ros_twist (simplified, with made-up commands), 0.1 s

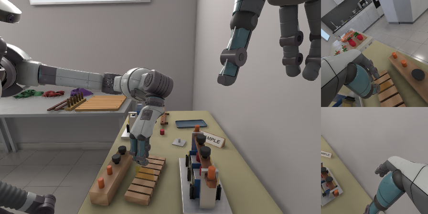R 679 -611 430, 0 0 -100, 100 0 0, 119, tips 21 -14 152, 30 130 154, 6 130 155. L 569 -308 121, 0 0 -100, 62 79 0, 15, tips 22 -40 153, 34 -75 154, 9 -75 155. Base. Camera 446 -784 461, 35 88 -32, 93 -37 -2

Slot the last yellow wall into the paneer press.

right_twist: {linear: {x: 0.000, y: 0.000, z: 0.000}, angular: {x: 0.00, y: 0.00, z: 0.00}}
right_gripper: {position: 0.119}
right_thumb: {thumb_x: 0.000, thumb_y: 0.000, thumb_z: 0.000}
right_index: {index_x: 0.000, index_y: 0.000, index_z: 0.000}
right_middle: {middle_x: 0.000, middle_y: 0.000, middle_z: 0.000}
left_twist: {linear: {x: -0.001, y: 0.000, z: -0.026}, angular: {x: 0.00, y: 0.00, z: 0.00}}
left_gripper: {position: 0.015}
left_thumb: {thumb_x: 0.000, thumb_y: 0.000, thumb_z: 0.000}
left_index: {index_x: 0.000, index_y: 0.000, index_z: 0.000}
left_middle: {middle_x: 0.000, middle_y: 0.000, middle_z: 0.000}
cmd_vel: {linear: {x: 0.000, y: 0.000}, angular: {z: 0.00}}
